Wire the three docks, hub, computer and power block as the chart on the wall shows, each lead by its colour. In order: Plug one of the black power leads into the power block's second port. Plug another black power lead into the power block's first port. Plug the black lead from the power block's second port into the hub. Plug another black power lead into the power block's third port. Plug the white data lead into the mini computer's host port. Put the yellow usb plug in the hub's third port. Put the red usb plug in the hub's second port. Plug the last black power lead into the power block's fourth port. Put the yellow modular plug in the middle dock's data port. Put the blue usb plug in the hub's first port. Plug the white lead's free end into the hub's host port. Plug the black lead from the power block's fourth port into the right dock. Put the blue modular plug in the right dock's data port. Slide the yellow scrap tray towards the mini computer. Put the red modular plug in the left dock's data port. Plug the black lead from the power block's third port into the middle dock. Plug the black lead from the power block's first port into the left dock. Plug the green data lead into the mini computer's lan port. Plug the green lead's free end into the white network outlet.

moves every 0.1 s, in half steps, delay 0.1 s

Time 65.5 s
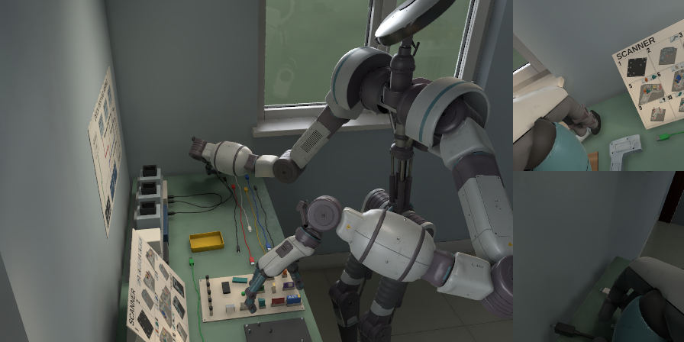C529 R453788771483591537594503534010t524537633i526580635m509555592e536732685 L515712480500600500589500546119t521513652i530370654m506370654e645683455

hold
hold
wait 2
R498498500
hold
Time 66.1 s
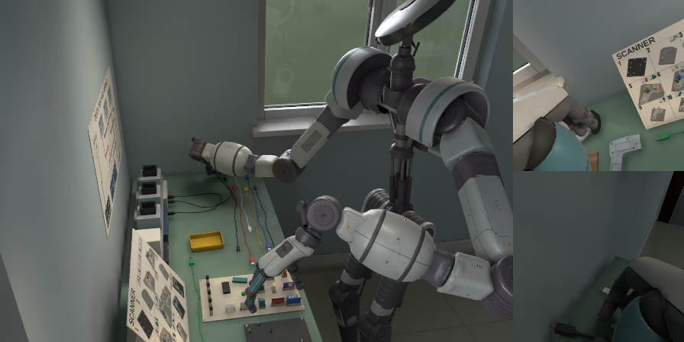C529 R453788771483591538594503534010t524537633i526580635m509555592e536732685 L515712480500600500589500546119t521514652i530370654m506370654e645683455

hold
hold
R499504506
R498510513
R498516523500500502500
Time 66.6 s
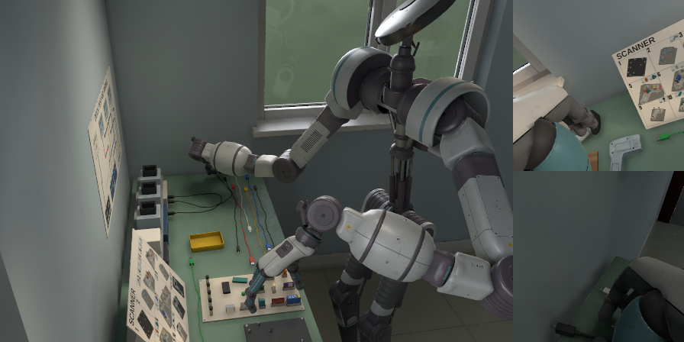C529 R453788771483591538594503534010t524537633i526580635m509555592e535731686 L515712480500600501589500546119t521514652i530370654m506370654e645683455

R497520527
R496520525
R495520517
R496518511
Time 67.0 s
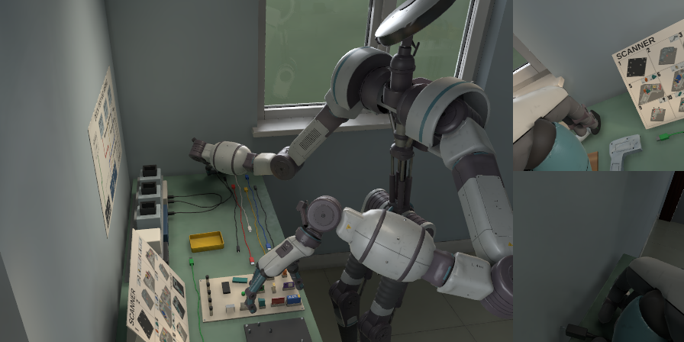C529 R452792776483591538594504534010t524537633i526580635m509555592e533729689 L515712480500600501589500546119t521514652i530370654m506370654e645683455

R497514507
hold
R498502500
hold
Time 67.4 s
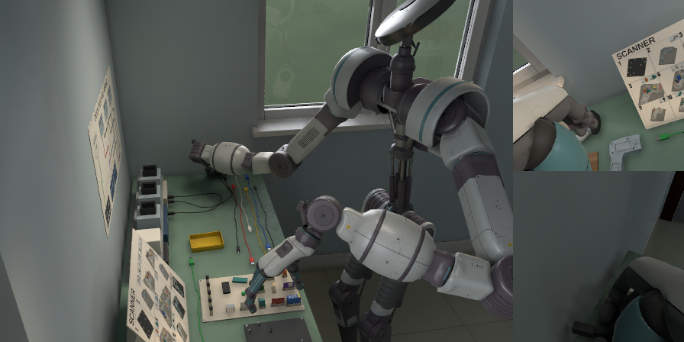C529 R452794778483591538594504534010t524537633i527579635m509555592e532728690 L515712480500600501589500546119t521513652i530370654m506370654e645683455

Ri499500500
R500502500t501501500i500499500
Rt500504500i500496500
hold
Rt500504500i500496500
Ri500496500
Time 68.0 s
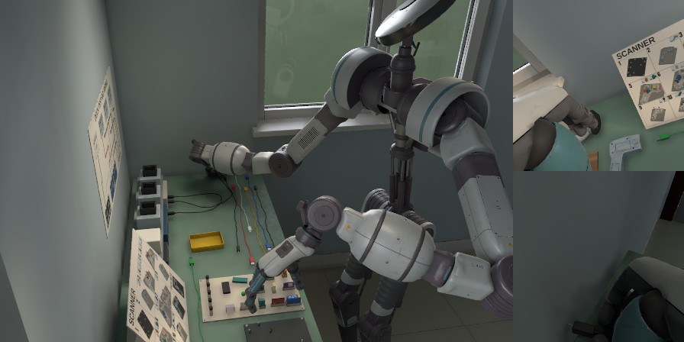C529 R452794778483591538594504534005t524540633i526576635m509555592e532728690 L515712480500600501589500546119t521514652i530370654m506370654e645683455

Rt500502500i500496500
Rt500503500i500496500
Rt500503500i501496500
Rt500503500i501496500
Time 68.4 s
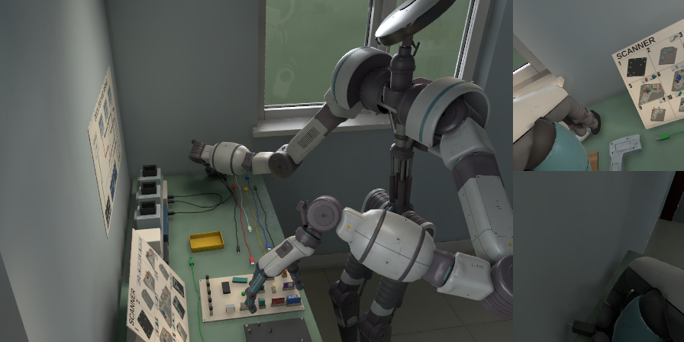C529 R452794778482591538594504534000t524543633i527571635m509555592e532728690 L515712480500600501589500546119t521514652i530370654m506370654e645683455

Rt500503500i501496500
Rt500503500i500499500
Rt500505497i500495497m500500499
Rt501511494i502489493m500499496
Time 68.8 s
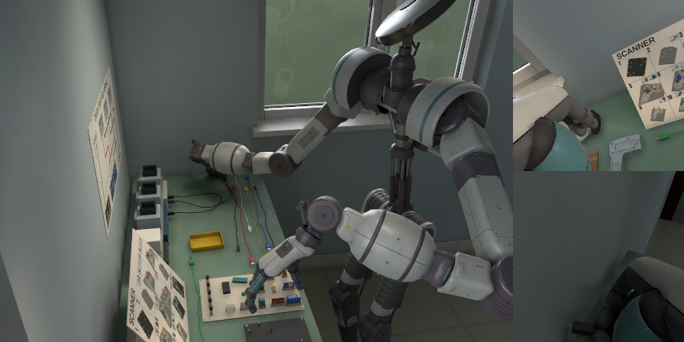C529 R452794778482591538594504534000t524545633i528569636m509555592e532728690 L515712480500600501589500546119t521514652i530370654m506370654e645683455

Rt502516491i503484490
Rm500500496
Rt502517491i503483490m500500496
Rm500500496
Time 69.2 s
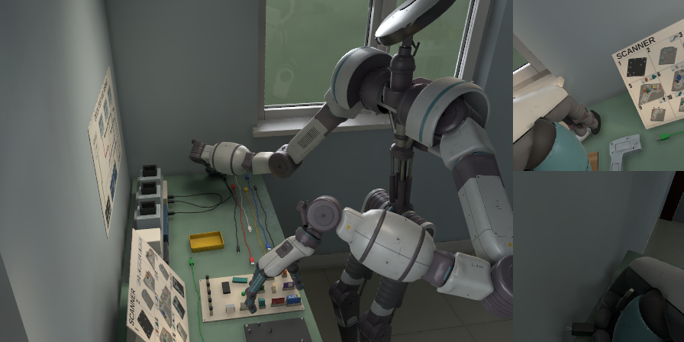C529 R452794778482591538594504534000t524545633i529569636m509554588e532728690 L515712480500600501589500546119t521514652i530370654m506370654e645683455

Rt503517491m500500496
hold
Rt503518491i504483489m500500496
R500500498
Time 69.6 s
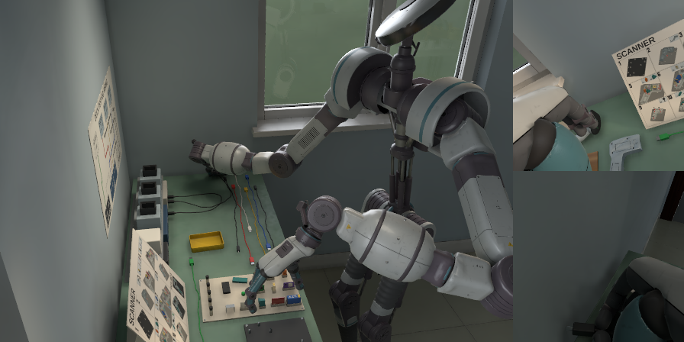C529 R452794778482591538594504534000t524545633i527569636m509554583e532728690 L515712480500600501589500546119t521514652i530370654m506370654e645683455

R501492494m500500497
R502482487500498500500i504482489m500501498
R493480473500488500500t502514492i503485491m500501498
R482484459500480500500t502510495i502488494m500501498e530522484
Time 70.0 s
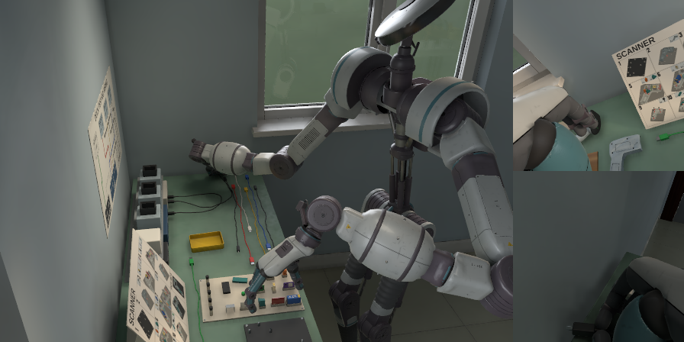C529 R452792776482591537593504535000t523546633i527569636m509555579e533729689 L515712480500600500589500546119t521514652i530370654m506370654e645683455

R475490450500474500500i501492496
R470496449500470500500t502510496i501490495
R466498449500468500500t503512494i503489493
R469502451500470500500t502508496i501492495
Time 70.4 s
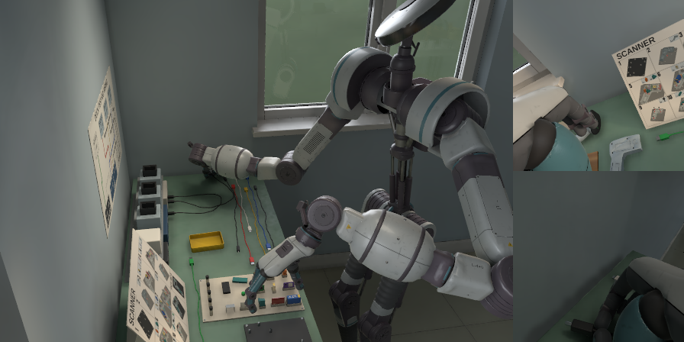C529 R446790766475591533585504553000t524548633i529566635m509556578e539733685 L515712480500600500589500546119t521514652i530370654m506370654e645683455

R474506456500474502500i498492495
R479512465500480502500i496494497m500500501
R488518480500488500500t504505498i499495498
R495518493500494500500t504503499i500498499m500500503
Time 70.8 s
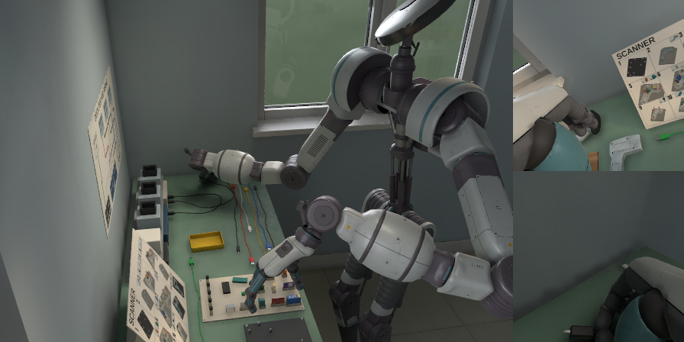C529 R441792757470591529575504566000t520548632i528565635m509556578e543736682 L515712480500600500589500546119t521514652i530370654m506370654e645683455

R498512500m500499505
Rm500499505
Rm500499504
R502500500
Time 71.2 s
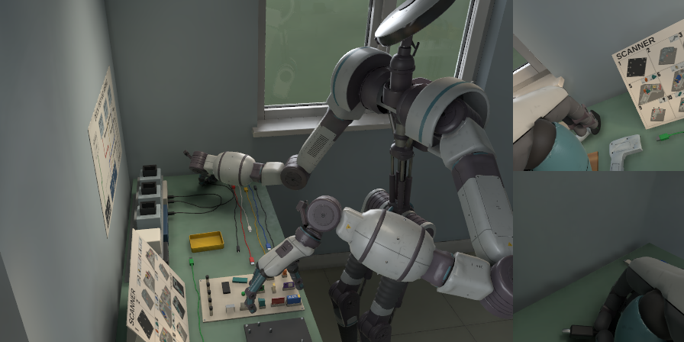C529 R440794757470591529574504567000t520548633i528565635m509555583e543736681 L515712480500600500589500546119t521514652i530370654m506370654e645683455

Rm500500502
hold
hold
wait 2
Rt504502499i500499499m500500501
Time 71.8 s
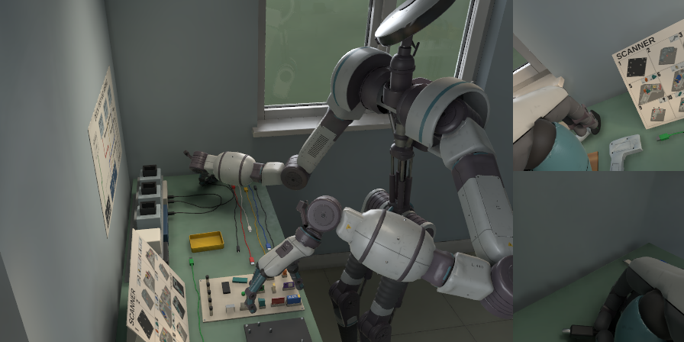C529 R440794757470591529574504567000t520548633i528565635m509554586e543737681 L515712480500600500589500546119t521514652i530370654m506370654e645683455

Rt504497500i499505500m500500503
R500502500t503491500i498512500m500499504
Rt503490501i498514501m500499505
Rm500500503
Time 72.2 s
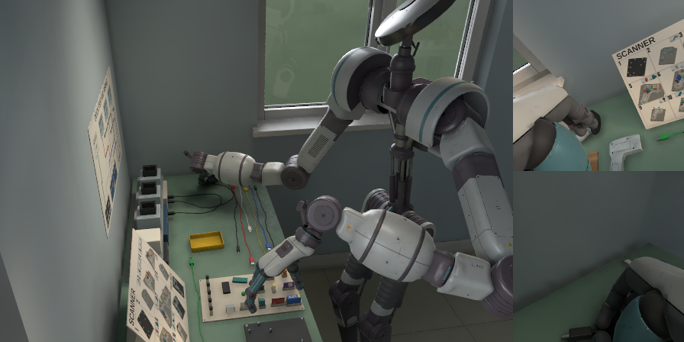C529 R440794757470591529574504567000t523542633i527573635m509554589e543737681 L515712480500600500589500546119t521514652i530370654m506370654e645683455

Rm499501503
Rt501498500
hold
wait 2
R502496500
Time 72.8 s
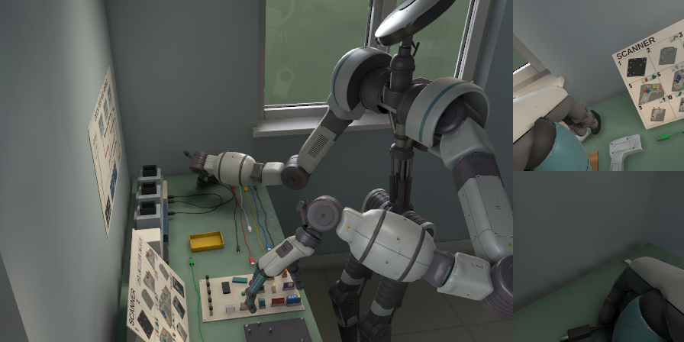C529 R440794757470591529574504567010t524537633i526580636m508554593e543737681 L515712480500600500589500546119t521514652i530370654m506370654e645683455

R502488500
R504480497
R504474497
R502474498
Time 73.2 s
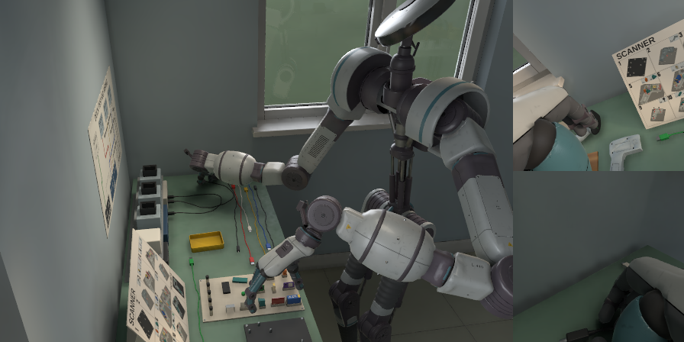C529 R441791756469591529574504567010t524537633i526580636m508554593e544737681 L515712480500600500589500546119t521514652i530370654m506370654e645683455

R502480498
R500488498
hold
hold
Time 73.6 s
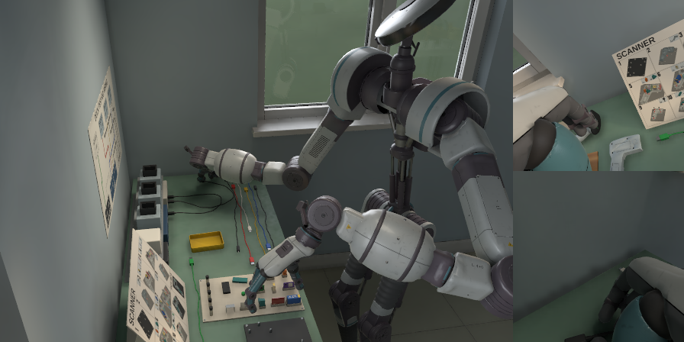C529 R441788756470591529574504567010t524537633i526580636m508554593e545737681 L515712480500600501589500546119t521514652i530370654m506370654e645683455

R500500500
hold
R506492501500504500500
R519478503500512500500
R533468502500524500500
R545468504498536500500
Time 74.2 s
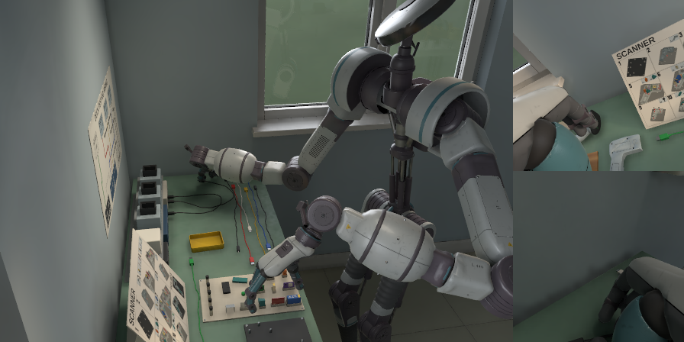C529 R443786756470591530576504564010t524537633i526580636m508554593e545737680 L515712480500600500589500546119t521513652i530370654m506370654e645683455

R554480504500546498500
R556494506500552498500
R552512505500550498500e464488472
R546526506500542498500e461488463
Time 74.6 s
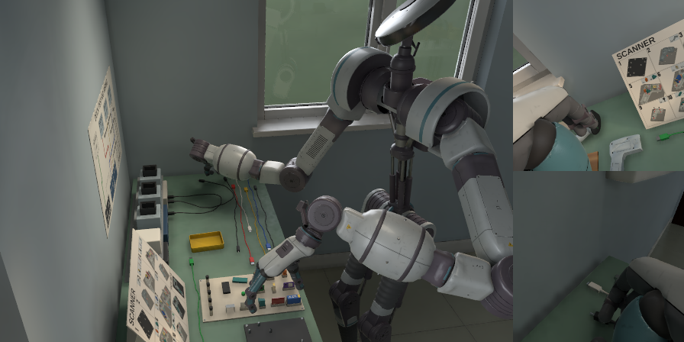C529 R453781758480591537592505540010t524537633i526580636m508554593e541737677 L515712480500600500589500546119t521514652i530370654m506370654e645683455

R537534503500532498500e462486460
R529532501500524498500e467488463
R516522501500516498500e475488474
R510514500e486494488
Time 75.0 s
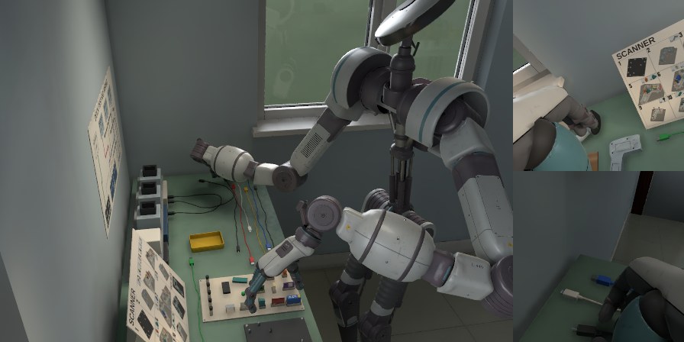C529 R462787759489591539598505517010t524537633i526580636m508554593e535734669 L515712480500600500589500546119t521514652i530370654m506370654e645683455

R502504500
hold
hold
R503504504502492500500
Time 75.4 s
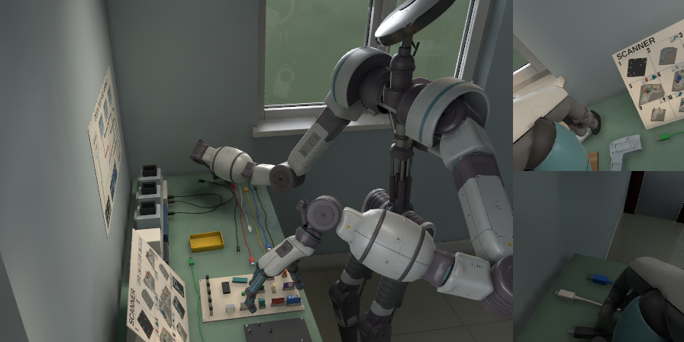C529 R463788759491591540599504513010t524537633i526580636m508554593e533733668 L515712480500600500589500546119t521514652i530370654m506370654e645683455

R504506509502484500500
R507514517502476500500
R506516523502474500500
R506522521502482500500
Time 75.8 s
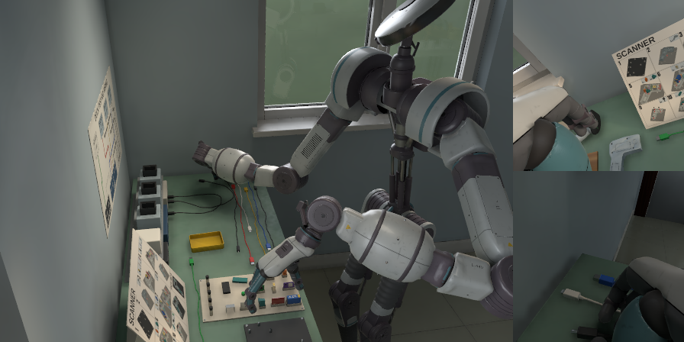C529 R463790760487591540597504523010t524537633i526580636m508554593e537736668 L515712480500600501589500546119t521514652i530370654m506370654e645683455

R499518518500492500500
R496516511
R497514505
hold
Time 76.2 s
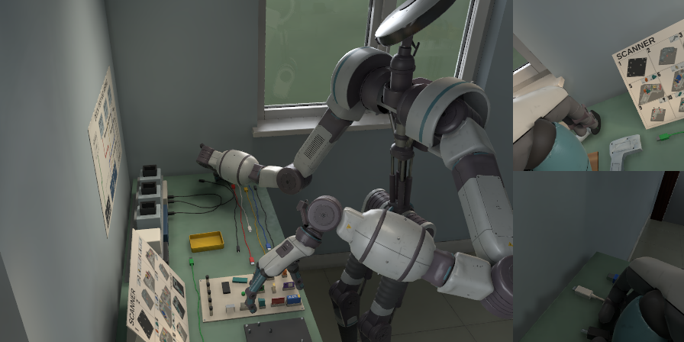C529 R464794764485591539595503531010t524537633i526580636m508554593e540737671 L515712480500600500589500546119t521514652i530370654m506370654e645683455

hold
R500504500t500503500i500498500
R500504502502500500500t500506500i501495500
hold
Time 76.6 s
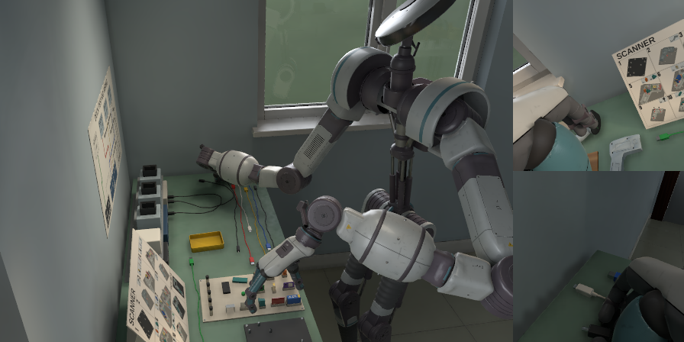C529 R464794764485591539595503531009t524537633i526579635m508554593e540737671 L515712480500600501589500546119t521514652i530370654m506370654e645683455

Ri501495500
Ri500495500
Rt499502500i500495500
Rt500498500i499500500
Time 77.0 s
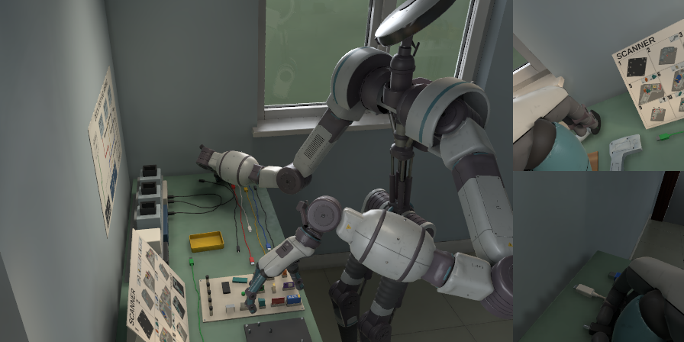C529 R464795765485591540595502531001t525542633i527573635m508554593e540737671 L515712480500600501589500546119t521514652i530370654m506370654e645683455

Rt500504497i501495497m500500498
R500496500t501511495i502490494m501499496
R500488500t502516492i503485491
R500476500t501511495i502489494m500500496
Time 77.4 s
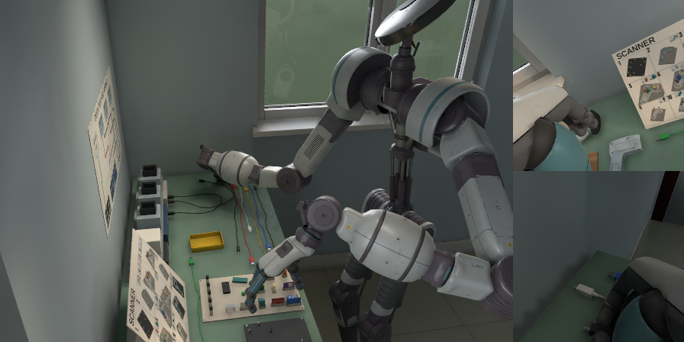C529 R464795765485591539595502531000t524543632i527571634m508554591e540737671 L515712480500600501589500546119t521514652i530370654m506370654e645683455

R500470500t501508497i501491496m500500496
R500468500t501506498i501493497m500500496
R498470500m500500496
R500480500m500500496
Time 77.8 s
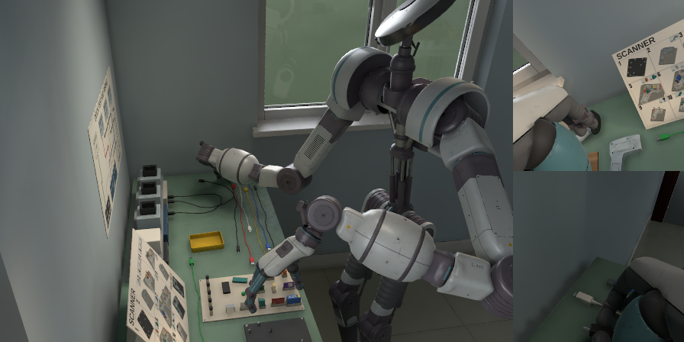C529 R464789765485591539595503531000t524544632i527571635m509554586e540737670 L515712480500600500589500546119t521514652i530370654m506370654e645683455

hold
R500500500m500500496
hold
hold
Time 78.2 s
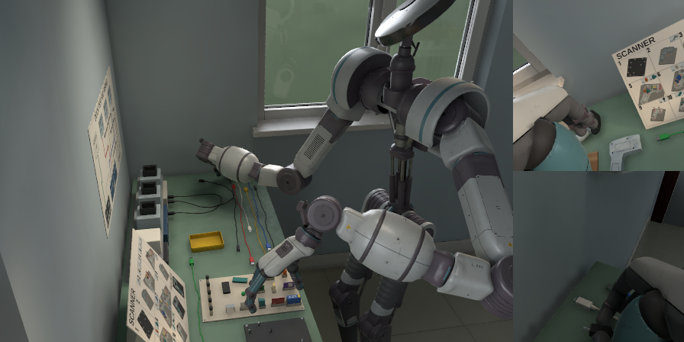C529 R464786764485591539595502531000t524544632i527571635m509554581e540737670 L515712480500600501589500546119t521514652i530370654m506370654e645683455

Rm500502499
R500498500
hold
hold
hold
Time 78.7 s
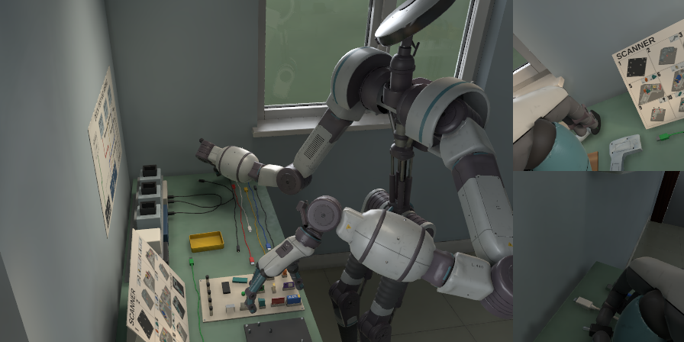C529 R464786764485591539595502531000t524544632i527571635m509556579e540737670 L515712480500600500589500546119t521513652i530370654m506370654e645683455

R488484492498494500500
R474466482496486503500
R457460465495472507500
R445470455494462509500
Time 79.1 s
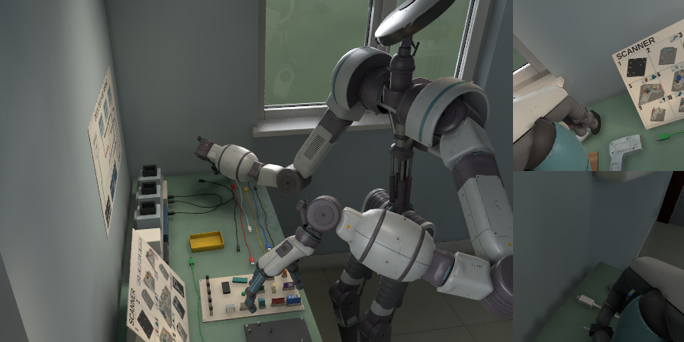C529 R460782762481591537593504537000t524544632i527571635m509556579e540737669 L515712480500600500589500546119t521514652i530370654m506370654e645683455

R437482446494454509500t501507497i501492496
R433490443492450510500t502509496i502491495e524512489
R430496442489448508500t502511496i502489494e526512495
R431498444487448508500t502512495i502487493e518508501
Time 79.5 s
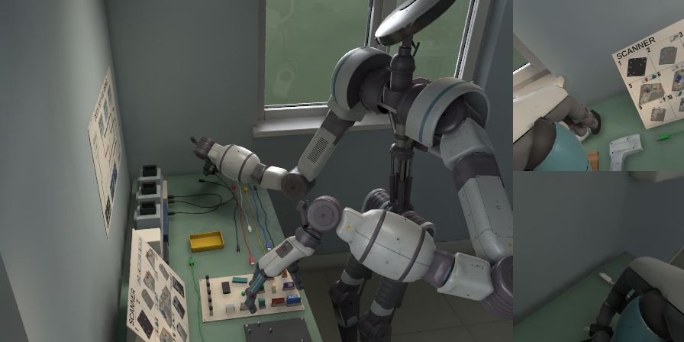C529 R446778750466591523576512564000t524544632i527571635m509556579e544739665 L515712480500600501589500546119t521513652i530370654m506370654e645683455

R431500444485448509500t502514494i503486492
R430498442485448509500t502516493i503484491
R431500444485446507500
R431504444485446505500t502516492i501483490
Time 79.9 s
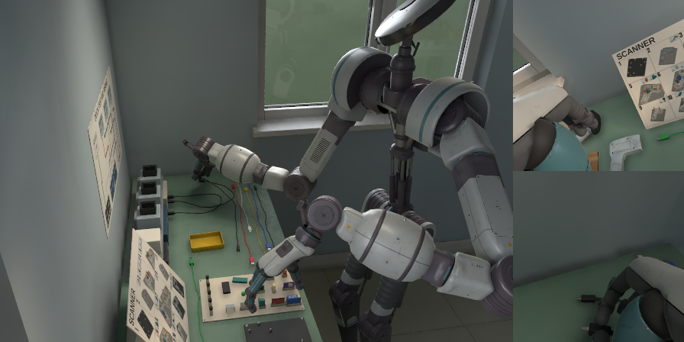C529 R432778738458591501548522585000t525544633i532570635m509556579e546740666 L515712480500600500589500546119t521514652i530370654m506370654e645683455

R427510448484446503500
R428520452486448503500e481488532
R437532465488456502500e480486536
R450544481488466502500
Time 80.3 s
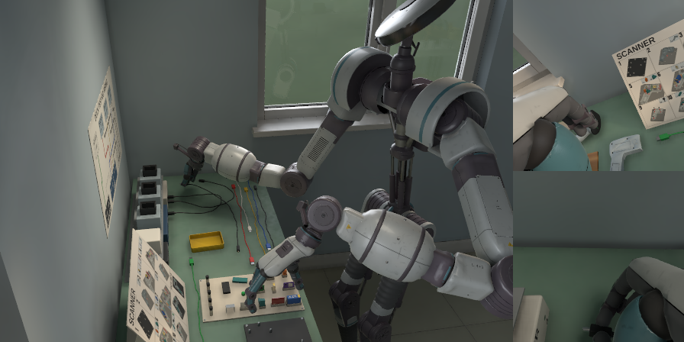C529 R417781726461589477514530594000t523544633i527571636m509556579e543738670 L515712480500600500589500546119t521513652i530370654m506370654e645683455

R464544490490476502500
R475536496494482501500t505517492
R487520498
R496506503
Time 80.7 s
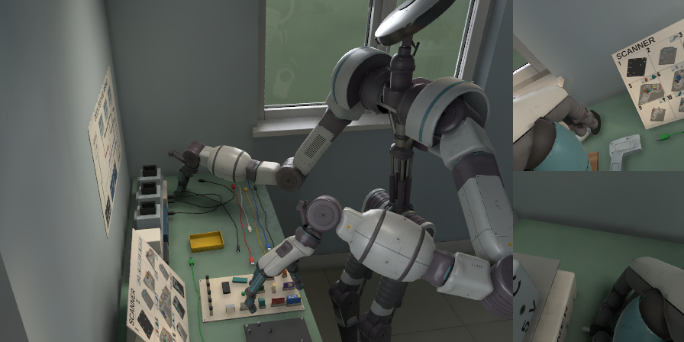C529 R410789723466588466498535594000t523544633i527571636m509556579e538735675 L515712480500600500589500546119t521514652i530370654m506370654e645683455

Rt504516492i503484490
Rt504512495i502488493m500500499
Rt503507497i500492495
Ri498492495
